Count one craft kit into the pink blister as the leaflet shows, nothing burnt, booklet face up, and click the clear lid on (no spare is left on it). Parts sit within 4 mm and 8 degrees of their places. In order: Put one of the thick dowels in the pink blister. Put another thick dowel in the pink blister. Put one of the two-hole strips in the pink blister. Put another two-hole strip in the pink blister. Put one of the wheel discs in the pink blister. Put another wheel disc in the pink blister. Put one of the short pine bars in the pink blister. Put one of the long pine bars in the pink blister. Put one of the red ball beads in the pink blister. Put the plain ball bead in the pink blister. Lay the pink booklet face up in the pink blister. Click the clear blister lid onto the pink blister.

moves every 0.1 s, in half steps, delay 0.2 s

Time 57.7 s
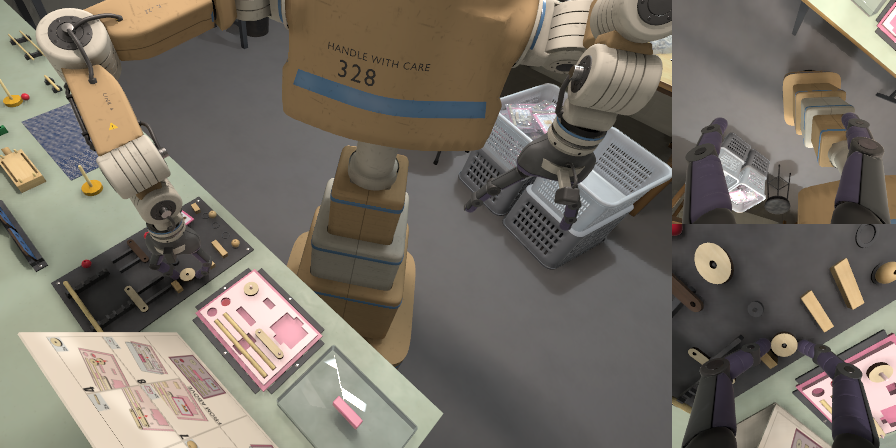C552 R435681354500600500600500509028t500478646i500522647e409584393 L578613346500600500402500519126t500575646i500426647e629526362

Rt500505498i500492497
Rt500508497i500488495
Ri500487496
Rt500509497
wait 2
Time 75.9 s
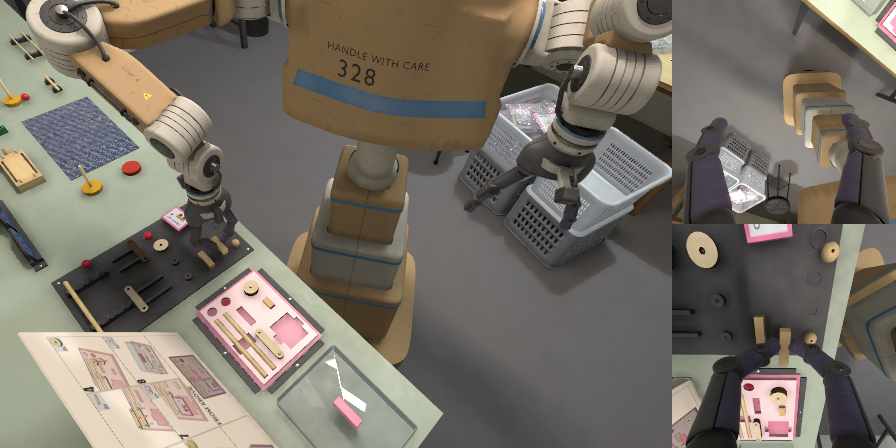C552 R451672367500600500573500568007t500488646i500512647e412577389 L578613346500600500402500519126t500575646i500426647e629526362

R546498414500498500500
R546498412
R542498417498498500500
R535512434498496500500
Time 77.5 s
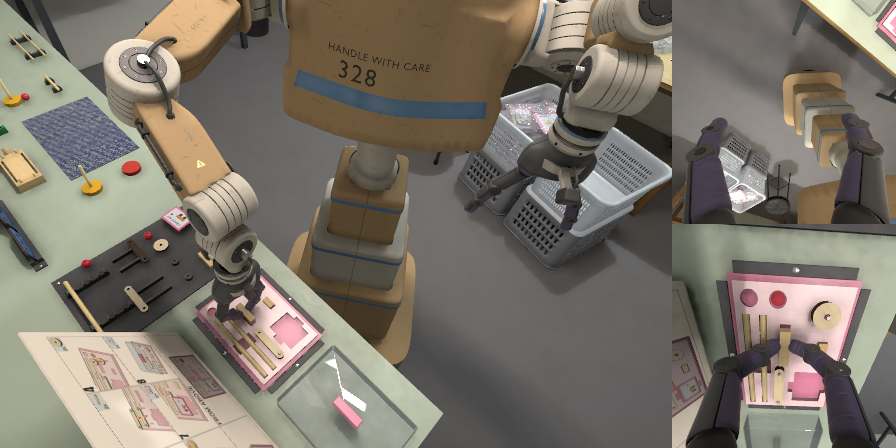C552 R467679334500600500570500572007t500489646i500512647e438582371 L579613346500600500402500519126t500575646i500426647e629526362

R500502502
hold
hold
hold
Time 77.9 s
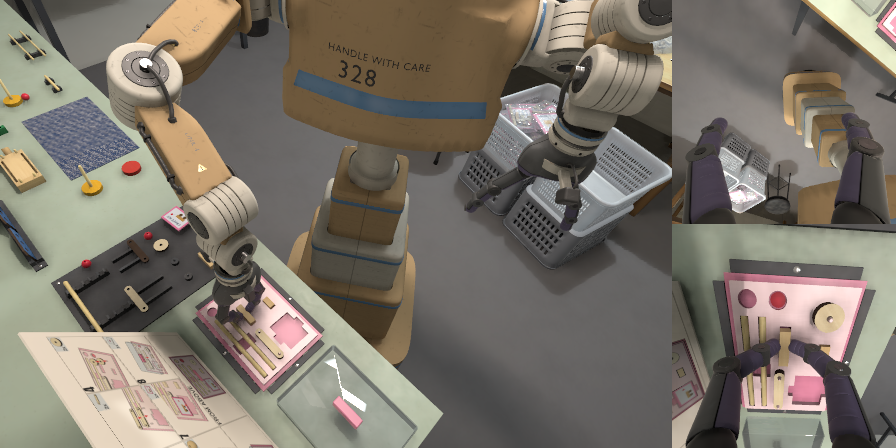C552 R467680334500600500570500572007t500489646i500512647e439583371 L579613346500600500402500519126t500575646i500426647e629526362

hold
hold
R499498504
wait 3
Rt500504498i500493497
Rt500499500i500499500
Rt500498500i500502500
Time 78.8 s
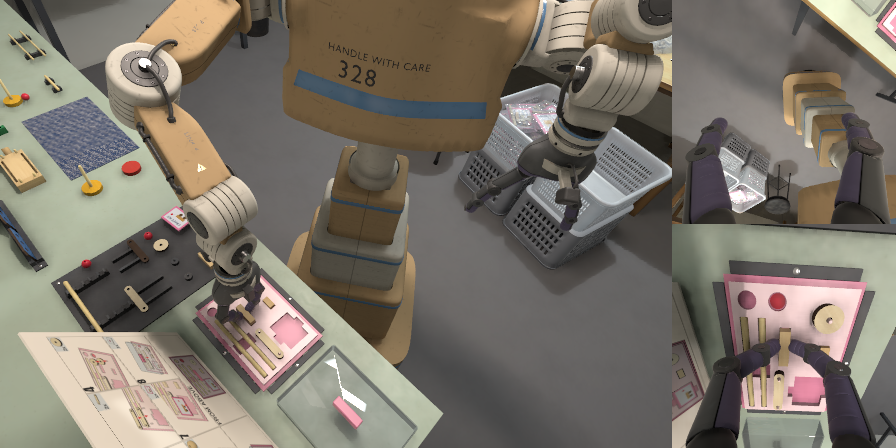C552 R467681334500600500570500572007t500488646i500512647e439583371 L579613346500600500402500519126t500575646i500426647e629526362

Rt500497500i500504500
hold
hold
Rt500499500
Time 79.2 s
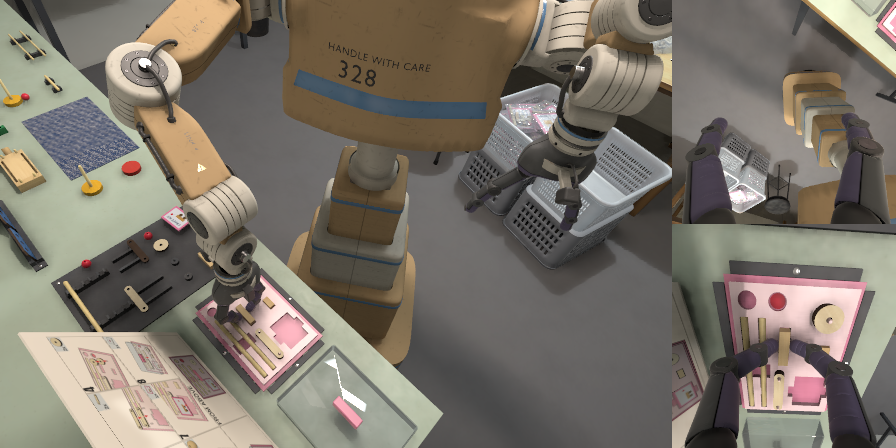C552 R467680334500600500570500572013t500485646i500514647e439583371 L579613346500600500402500519126t500575646i500426647e629526362

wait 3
R498480502t500496500i500504500
R495464507
R477458522498502500500t500496500
R457460537498504498500
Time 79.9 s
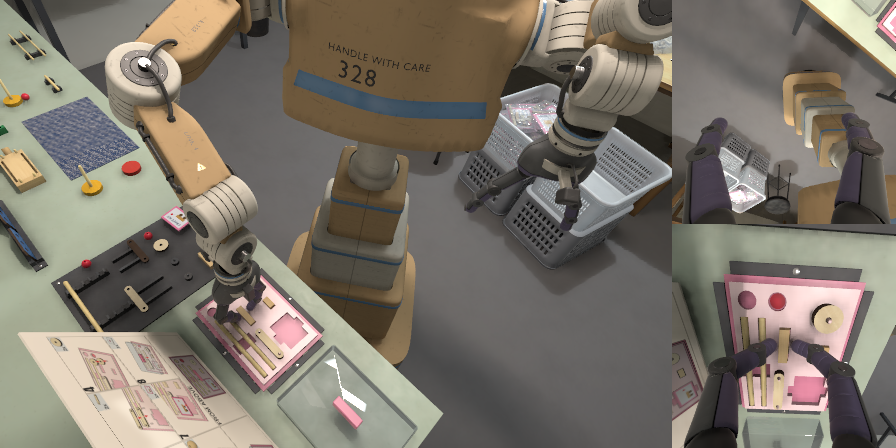C552 R466678334500600500570500572019t500482646i500517647e437581371 L579613345500600500402500519126t500575646i500426647e629526362

R435476552500504498500e431476537
R422492560502504500500e430486545
R419498565
R421498564502502500500
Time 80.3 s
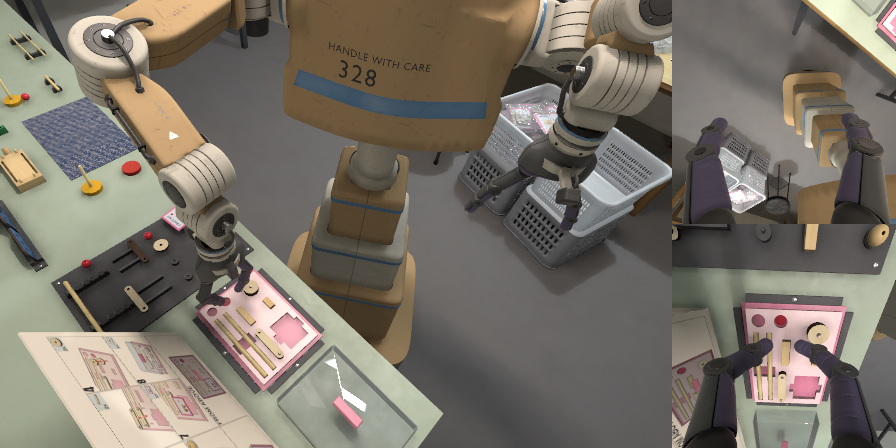C552 R456672343500600499571501570024t500479646i500520647e422576380 L579613346500600500402500519126t500575646i500426647e629526362

R419498565502504500500
R419498565500504500500
R419498567500504500500
R421498564
